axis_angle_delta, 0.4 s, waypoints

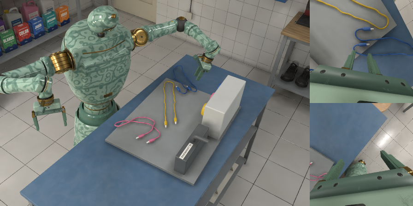R 418 -429 986, 19 -6 -98, -34 -94 -1, 110. L 388 498 873, -15 -30 -94, -88 47 -1, 35. Base. Camera 1523 -708 2057, -59 47 -65, 59 81 4

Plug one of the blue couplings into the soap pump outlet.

right position: 0.0 0.0 0.0
left position: -0.3 -0.7 -0.3; rotation: -0.05 0.02 -1.00 18.2
base: 0.0 0.0 0.0
